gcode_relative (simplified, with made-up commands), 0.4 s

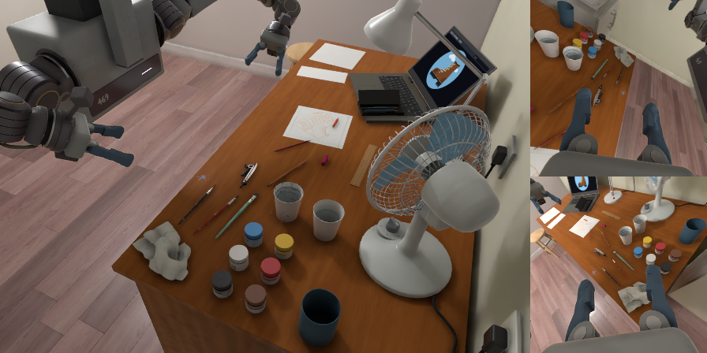R 297 -253 327, 49 65 -58, 79 -62 -3, 72. L 352 224 282, 1 -86 -51, -98 -12 18, 72. Base. Camera 759 -624 749, -31 66 -68, 90 43 1

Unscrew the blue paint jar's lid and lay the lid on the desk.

T1 G91 G1 X57.7 Y40.7 Z-57.6 A-6.2 B9.7 C-4.6 S60.0
T2 G91 G1 X-0.2 Y-59.9 Z-46.9 A-0.5 B-5.0 C12.0 S60.0
